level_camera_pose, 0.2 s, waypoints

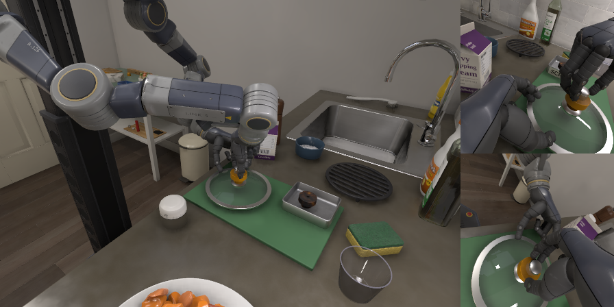R 30 375 553, 0 100 0, -9 0 100, 33, tips 15 23 124, 24 71 126, 7 71 126, -10 40 66, -22 39 59. L 14 424 630, 16 61 -78, -99 9 -13, 60, tips 19 -11 125, 24 -85 126, 9 -86 124, -9 -40 65, -21 -39 59. Base. Camera 461, 1 52 86, 100 -2 0
R507594388500600500491500600033t500500500i500500500m500500500r500500500l500500500 L504606407516561422401509487060t500500500i500500500m500500500r500500500l500500500 B500500500

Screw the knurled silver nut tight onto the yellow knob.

R508594388500600499491501600026t500505500i500494500m500494500 L504608407515562423401508487062t496502500m497500501
